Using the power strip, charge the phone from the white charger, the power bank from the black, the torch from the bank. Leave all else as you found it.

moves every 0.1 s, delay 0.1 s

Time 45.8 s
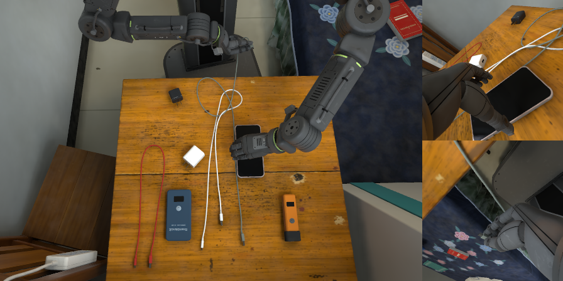C571 R531716403598512519487599508001t511533605i520545606m506548605r491536547l482535542e418686404 L528715315500600509600500502081t512510603i518411604m503410605r489410602l477413586e585643368

L499516505
hold
hold
hold
L501501501
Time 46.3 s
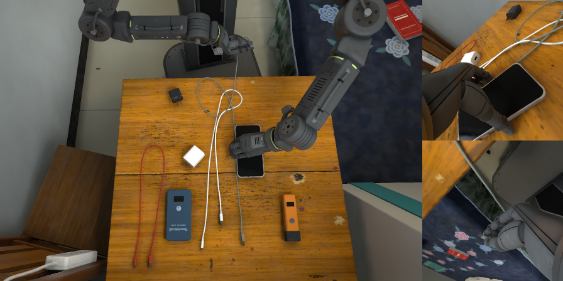C571 R531716403598512519487599508001t511533605i520545606m506548605r491536547l482535542e418686404 L528720317499600508600500502081t512510603i518411604m503411605r489410602l477413586e585647370

hold
Lt500496501i500509501m500505500r500505500l500504502
hold
Lt500494501i500507501r500505500l500504502
Lt500498501i500507501m500506501r500505500l500505502
Lm500506501r500505500l500505502
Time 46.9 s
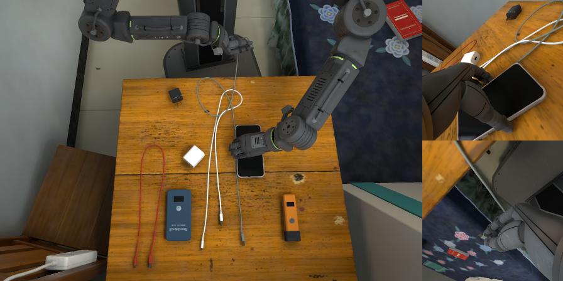C571 R531716403598512519487599508001t511533605i520545606m506548605r491536547l482535542e418686404 L528721317499600508600501502080t512508604i518417605m504412605r489416602l477419589e585647370

Lr501500500l499506502
Li500506500m500506500r500499500l499505501
Ll499503500
Lt501500500i500501500m500506500l500500499
Lm500506501l500498498
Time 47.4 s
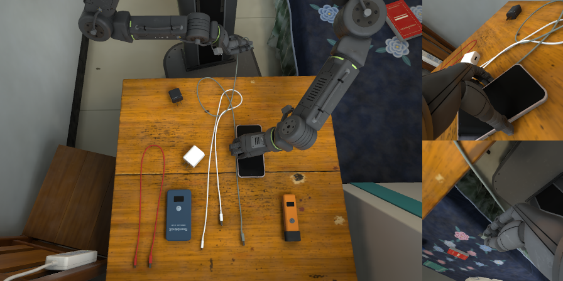C571 R531716403598512519487599508001t511533605i520545606m506548605r491536547l482535542e418686404 L528721317499600508600501502080t512510603i518420605m504416604r489417602l477431593e585647370

Lm500507501l499498498
hold
Ll499497499
Ll500494499
hold
hold
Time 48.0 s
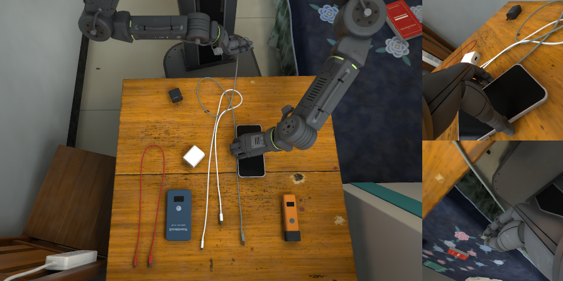C571 R531716403598512519487599508001t511533605i520545606m506548605r491536547l482535542e418686404 L527720317499600508600501502080t513511603i518420605m504418605r489417602l477427592e585647370

hold
Lt500480504i499509501r500502500l500499500
Lt501463503i499518501m500509500r500504501
Lt502450498i499525499m500514500r500506501
Lt502452497l500502501
hold
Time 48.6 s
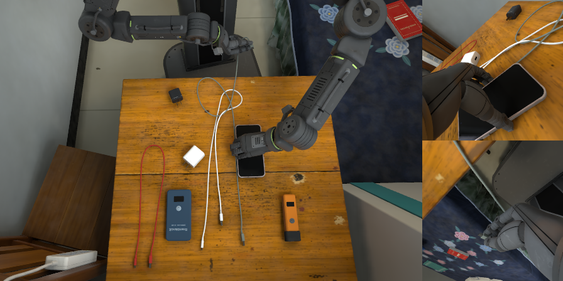C571 R531716403598512519487599508001t511533605i520545606m506548605r491536547l482535542e418686404 L528720317499600508600501502075t513506605i518420605m504418605r489418602l477424591e585647370

Lt501453496
hold
hold
R497500502 L500490502
R495501503e496499508 L501480505
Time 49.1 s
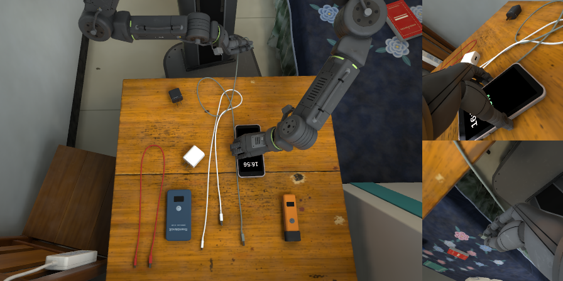C571 R531716403598512519487599508001t511533605i520545606m506548605r491536547l482535542e418686404 L528720317499600508600501502074t514505605i518419605m503417605r489418602l477426592e585647370

R493502505501500500500e494498512 L504475519500497499500e529477505
R491502506e493497514 L508477537500495499500e543474514
R491504504e493496512 L513485555500492500500e552474522
R492506500e494496509 L515492566500491500500e552476528
R495508496e498498506 L516496572500490501500e549476531
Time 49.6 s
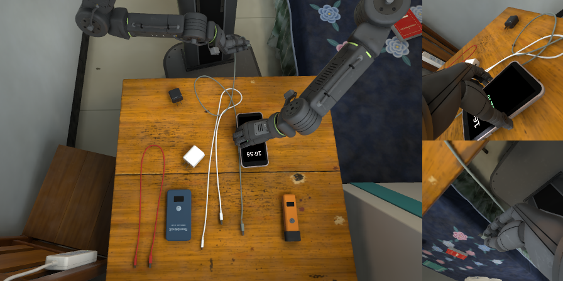C571 R528716404598512519487599509001t511533605i520545606m506548605r491536547l482535542e416685408 L529714324501600508600499506073t514504605i517419605m503418606r489418603l477426592e597639373

R498509492e501501503 L516498574501489501500e543476531
R501509491 L516499574501489501500e538478531
R502508490 L515500573501490501500e535489535
R503506491 L510504566501492501500
R502506492 L505511555501494501500
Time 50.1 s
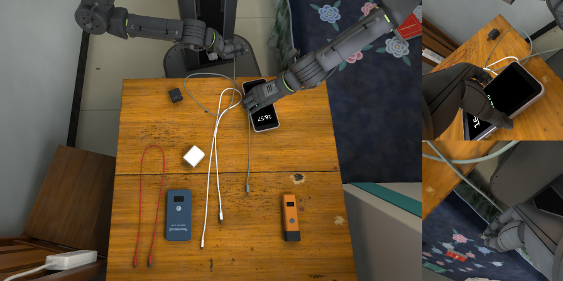C571 R527720401598512519487599509001t511533605i520545606m506548605r491536547l482535542e416685409 L537713354499600507598499522073t514504605i517419605m503418606r489418603l477426592e615630385

R502505493 L500517538
R501504494 L498520523
L498515511
L499509505
R500500500
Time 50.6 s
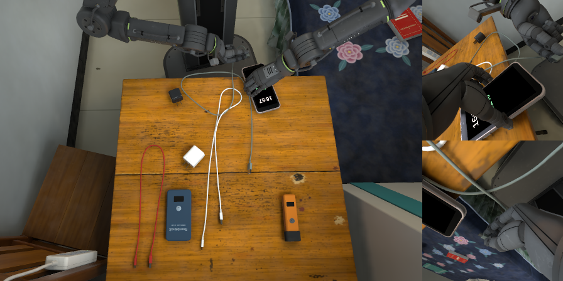C571 R528722399598512519487599509001t511533605i520545606m506548605r491536547l482535542e417686408 L538719369498600508596500527073t514504605i517419605m503418606r489418603l477426592e620635393

hold
hold
hold
hold
R501500497501500499500 L500501501
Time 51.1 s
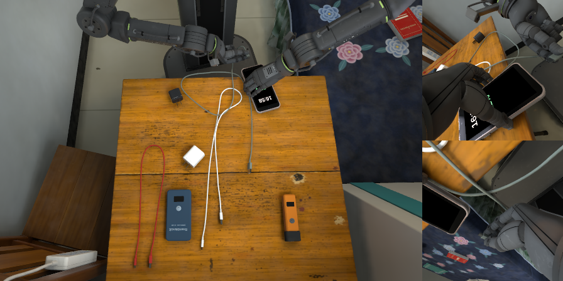C571 R528722398598512519486599509001t511533605i520545606m506548605r491536547l482535542e417686407 L538720369497600507596501527073t514504605i517419605m503418605r489418602l477426592e620636393

R502500492503500499500
R502500488504500498500 L500500501
R503500485505501497500
R502500486505501497500
R502499488504501497500
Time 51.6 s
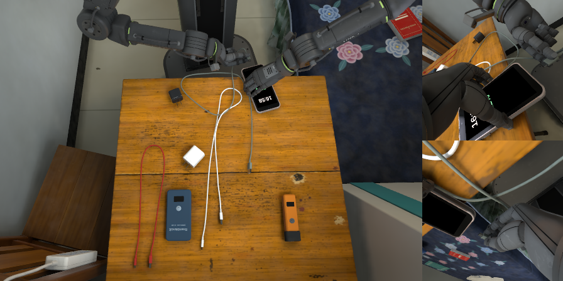C571 R529722395598509519488598513001t511533605i520545606m506548605r491536547l482535542e418686405 L538720369497600507596501527073t514504605i517419605m503418605r489418602l477426592e620636393

R501499492
hold
hold
R500500500
hold
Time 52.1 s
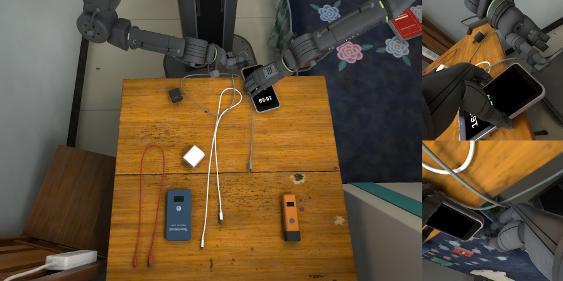C571 R530722392598506518491598517001t511533605i520545606m506548605r491536547l482535542e418686402 L538720369498600507596500527073t514504605i517419605m503418605r489418602l477426592e620636393

hold
hold
hold
R501500501
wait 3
R500500500
R500500499
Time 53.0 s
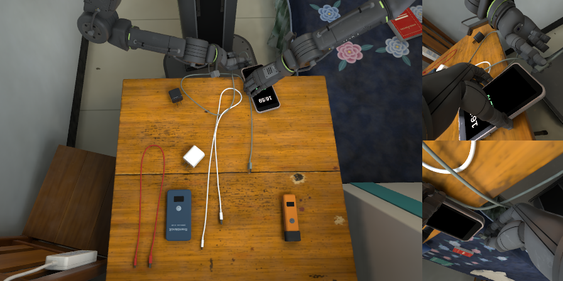C571 R530722392598506518491598517001t511533605i520545606m506548605r491536547l482535542e418686402 L538720369498600507596500527073t514504605i517419605m503418605r489418602l477426592e620636393

hold
R501500499
hold
hold
R500500500
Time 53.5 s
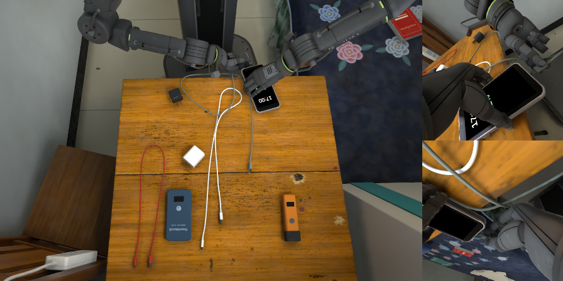C571 R530722391598506518491598517001t511533605i520545606m506548605r491536547l482535542e419686402 L538720369498600507596500527073t514504605i517419605m503418605r489418602l477426592e620636393

hold
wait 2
R500499499
hold
R500499498
R501500498
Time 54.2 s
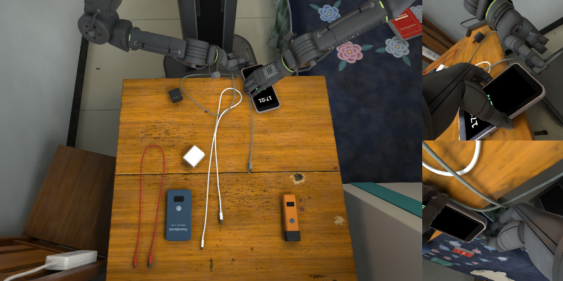C571 R530722391598506518491598517001t511533605i520545606m506548605r491536547l482535542e419686402 L538720369498600507596500527073t514504605i517419605m503418605r489418602l477426592e620636393

R501500497
R501500497
R501499497
hold
R501499498
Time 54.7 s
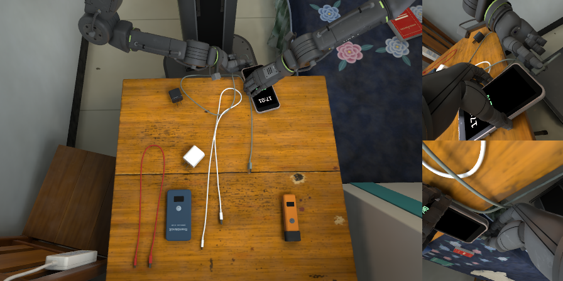C571 R531722390598506518491598517001t511533605i520545606m506548605r491536547l482535542e419687401 L538720369498600507596500527073t513504605i517419605m503418605r489418602l477426592e620636393

R500499498500500500500
hold
R500499499
hold
hold
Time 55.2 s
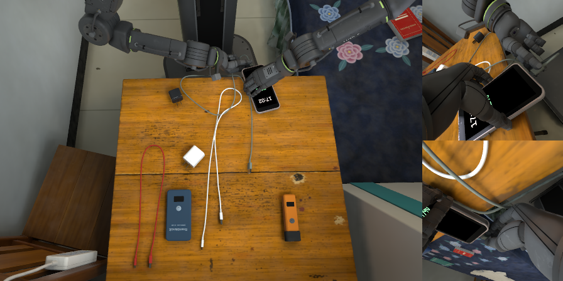C571 R531722389598506519491598517001t510534605i520545606m506548605r491536547l482535542e419687401 L538720369498600507596500527073t512504605i517419605m503418605r489418602l477426592e620636393

R501499498501500500500t506527487i497484493m499488494 L499500502t502457497i500525499m500513499
R501499498503500501500t506531482i496482491m498485492 L499500503t502459498i500524500r500505500
R501498497504500502500t507532482 L499501503t502460498m500512499
R501498497505500503500i498481491 L499501504t503461499i500523500m501512500
R501498497505500503500 Lt503462499
R501498496504500502500 L499501504
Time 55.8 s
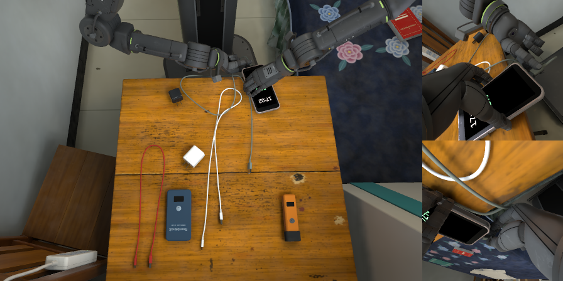C571 R531722389598507519489597521000t508535604i520544606m509549605r491536547l482535542e420687400 L538720370498600507596500527074t511504605i516419605m502418605r489417602l477426592e620636393

Lt503463499i501522500m501511500
L498502504
hold
R500498498
hold
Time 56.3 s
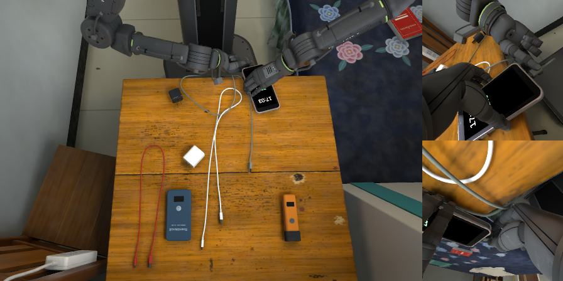C571 R531722389598509520487596525000t506536603i519543606m509550605r491536547l482535542e421687398 L538720370498600507596500527074t510504605i516419605m502418605r489417602l477426592e620636393

hold
R501498498502501501500
R501498497505501501500 L499502504
R502498496508501502500 L498502505500500500500
R502498495510501502500 L498502506499500500500
R502497495510501502500 L498501506
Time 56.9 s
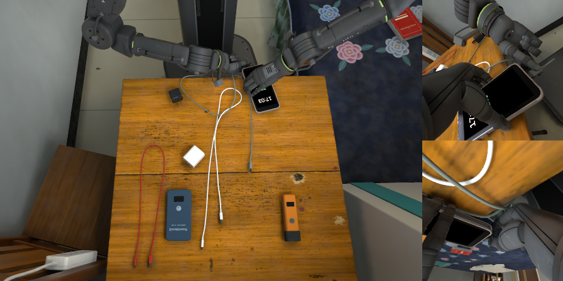C571 R531722388598509520485594531000t505537603i519543605m509550605r491536547l482535542e422687398 L538720370498600507596500527074t509504604i516419605m502418605r489417602l477426592e620636394

R502497495508501501500 L498501506
R501497496505501501500t514526485i496485492m495481490
L498502505500501500500
hold
Rt517526486i496486493m498479489
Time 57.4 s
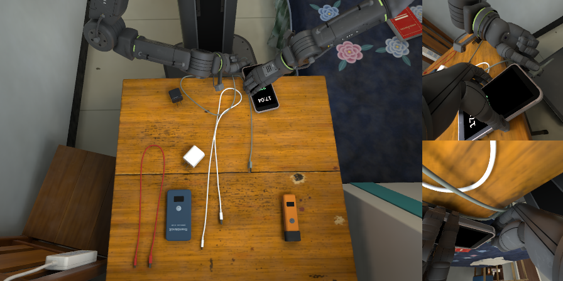C571 R531722388598510520483590539000t502539601i520541605m506551606r491536547l482535542e423688396 L538720371498600506596500527074t508504604i516419605m502418605r489417602l477426592e620637395

R501498498500500499500
hold
Rt518526486i496484492
hold
hold
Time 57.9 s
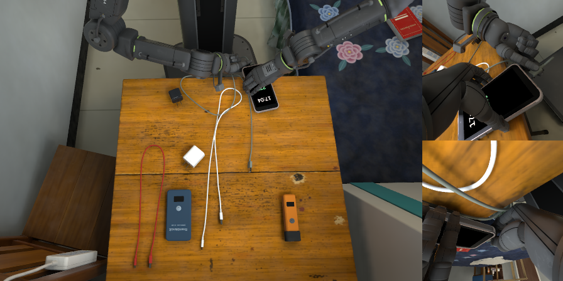C571 R532722388597510520483590540000t502539602i519542605m505551606r491536547l482535542e423688396 L538720371498600506596500527074t507504604i516419605m502418605r489417602l477426592e620637395

R500498498t519526486m498479488 L499502503
R500498499 L499502502
hold
R500498499 L500501502
hold
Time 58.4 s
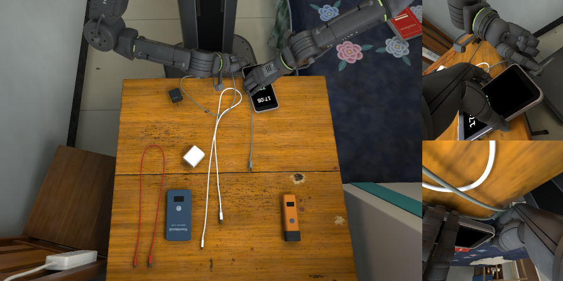C571 R531722388597510520483590540000t503539602i519541605m507551606r491536547l482535542e423688396 L538720371498600506596500527074t507504604i517419605m503418605r489417602l477426592e620637394

hold
Rt519526485i496484491
hold
hold
R500498499t520522489i497486493m497483491
R500498500t520519492i497488495m497484492
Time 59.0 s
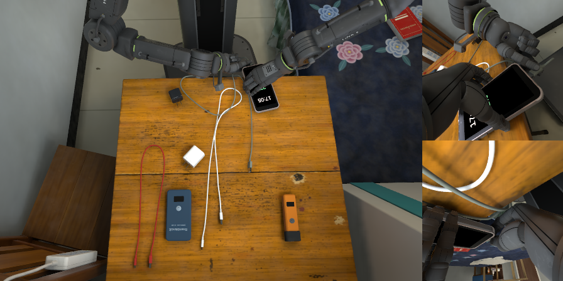C571 R531722388597510520483590540000t503539602i519541605m508551606r491536547l482535542e423688396 L538720370498600506596500527074t508504604i517419605m503418605r489417602l477426592e620637394

Rt519516493i498489495m497485492
R500498500t517515494m496486493
R500498500t516514494i494488494
Rt515514495i493489495m498487494
R500499500i495489495
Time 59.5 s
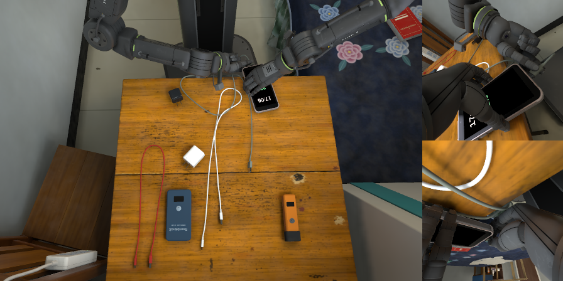C571 R531722388597509520483590540000t505536603i521543606m505551606r491536547l482535542e423688396 L538720370498600506596500527074t508504604i517419605m503418605r489417602l477426592e620637394

Ri501491496m500490495 L499501502
Rt515516495i502491497m499492496
hold
Rt507515495m499493497
hold
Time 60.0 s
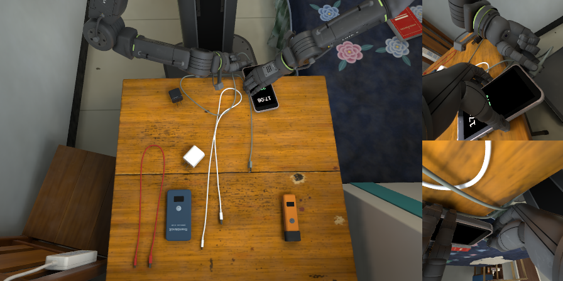C571 R531722389598509520483590539000t507534604i520544606m506549605r491536547l482535542e423688397 L538720371498600506596501527074t508505604i517419605m503418605r490417602l477426592e620637395

Rt506512496i500503501
Rt508512497i499503501
Rt508511497
Ri499503501m499491496
hold
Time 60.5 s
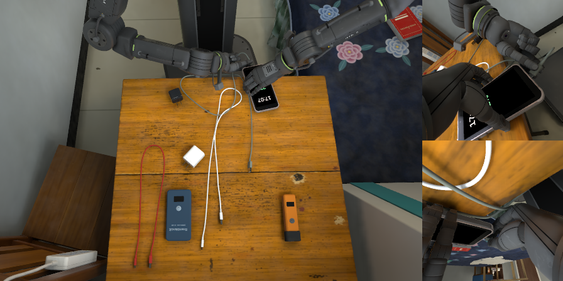C571 R531722388598509520483590539001t505535604i519547607m505550606r491536547l482535542e423688397 L538720371498600506596501527074t509505604i517419605m503418605r490417602l477426592e620637395

hold
Ri500503501m500491496
hold
hold
hold
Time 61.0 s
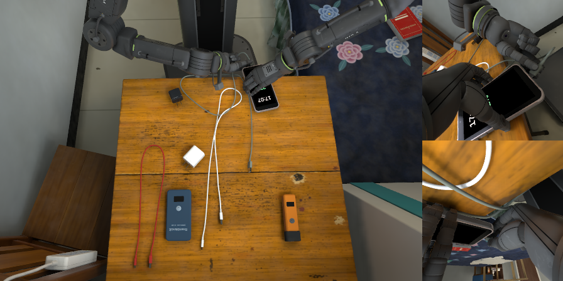C571 R531722388598509520483590539002t505535604i518550608m505550606r491536547l482535542e423688397 L538720371498600506596501527074t509505604i517419605m503418605r490417602l477426592e620637395

Ri499503500
hold
Ri499503500
Ri499503500
hold
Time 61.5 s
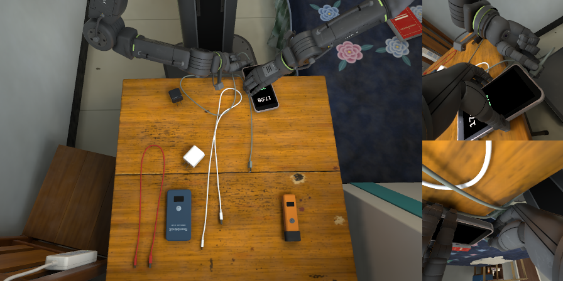C571 R531722388598509520483590539004t505535604i517554608m506550606r491536547l482535542e423688397 L538720371498600506596501527074t509505604i517419605m503418605r490417602l477426592e620637395

Ri500503500
hold
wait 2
R500500500498500500500
R501500500496500500500
R501499500493500500500
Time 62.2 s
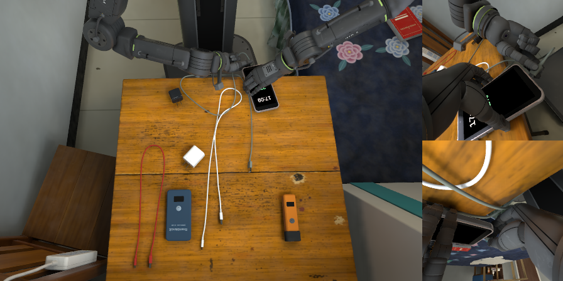C571 R531722388598509520483591539005t505536604i517557608m506550606r491536547l482535542e423688397 L538720371498600506596501527074t509505604i517419605m503418605r490417602l477426592e620637395

R501499500491500500500
R501499500489500499500
R501499500488500499500e498499502
R502500499487500499500
R502500499487501500500
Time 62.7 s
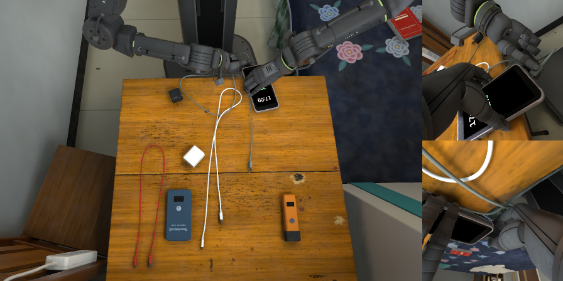C571 R532721389598511519484595528005t506536604i517557608m506550606r491536547l482535542e422688398 L538720371498600506596501527074t508505604i517419605m503418605r490417602l477426592e620637395

R502499500488501500500
R501499500489500500500
R501499499491500500500
R501499499492500499500
hold
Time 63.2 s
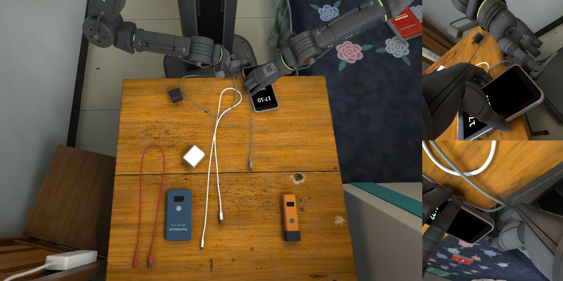C571 R532721389598514517484598514005t506536604i517557608m506550606r491536547l482535542e422688400 L538720371498600506596501527074t508505604i517419605m503418605r490417602l477426592e620637395

hold
hold
hold
R501500499499501500500i500505500
R501500499498502500500
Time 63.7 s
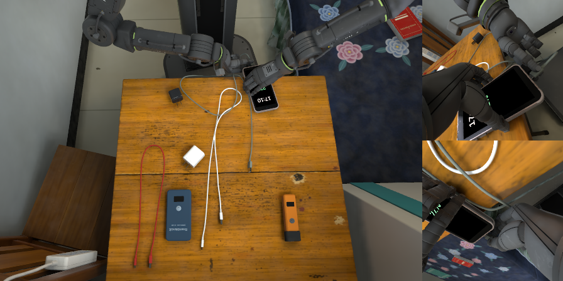C571 R532721389598514517484598509005t506536604i517557608m505550606r491536547l482535542e422688401 L538720370498600506596501527074t507505604i517419605m503418605r490417602l477426592e620637394

R502500499497503500500
R502499498496504499500i500505499e503503512
R502499498496504499500
R502499498i500504499e504504516
R502499498498502499500
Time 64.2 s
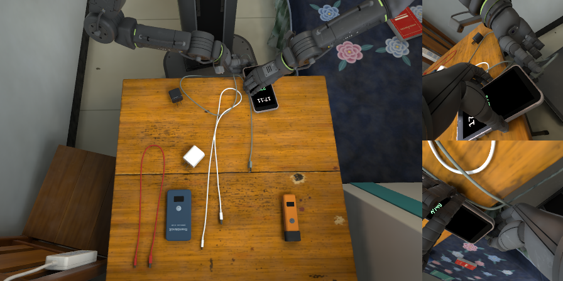C571 R533721388598514512485599506009t506536604i517564607m505550606r491536547l482535542e422688404 L538720370498600506596501527074t506505604i517419605m503418605r490417602l477426592e620637394

hold
hold
R501500499499501500500
hold
R500499499
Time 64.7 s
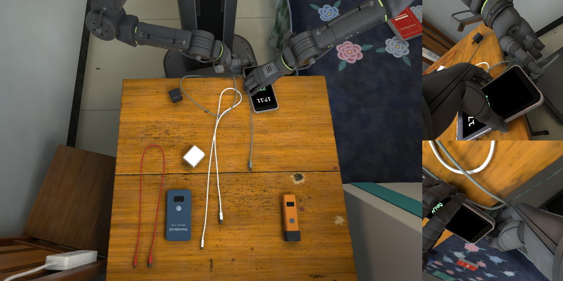C571 R533721388598514511486599505009t506536604i517566606m505550606r491536547l482535542e423689407 L538720370498600506596501526073t505505604i517419605m503418605r490417602l477426592e620637394

R500499498
Rt509513494i500506499m499491495
hold
Ri500507499
Rt508512495m499490496
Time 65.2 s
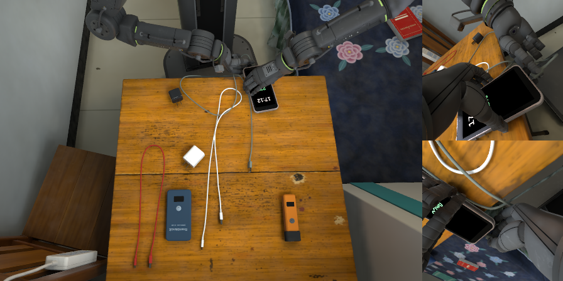C571 R533721388598514511485599505011t507536603i517571605m505550605r491536547l482535542e423689407 L538720370498600506596501526073t506505604i517419605m503418605r490417602l477426592e620637394

hold
Rt507512495
hold
hold
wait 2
R501500499500502500500
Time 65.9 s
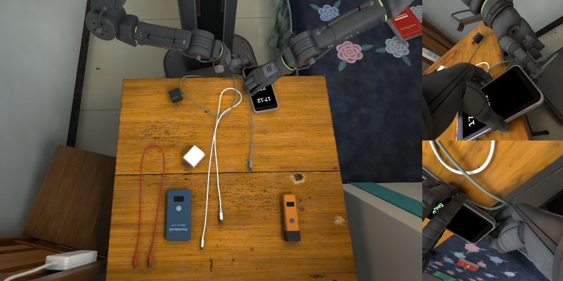C571 R533721388598514511486599505013t507536603i517574605m503550606r491536547l482535542e423689407 L538720370498600506596501527074t506505604i517419605m503418605r490417602l477426592e620637394

R501500499500504500500e504503512 L498500503
R502500499500506500500e506504520
R502500499499507500500
R502500499499507500500e508503524 L498500504
R502500499499506500500
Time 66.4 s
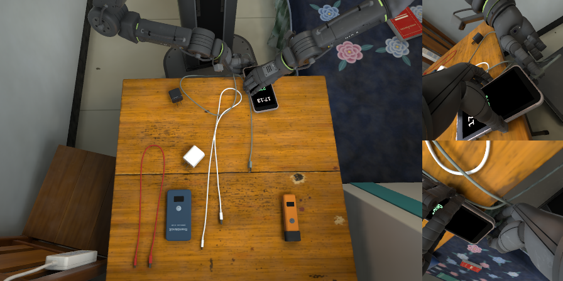C571 R533721388599514506486599505013t507536603i517574605m503550606r491536547l482535542e424690412 L538720371498600506596501527073t505505604i517420605m503418605r490417602l477426592e620637394

Re507502516
hold
hold
R500500498500501500500
hold
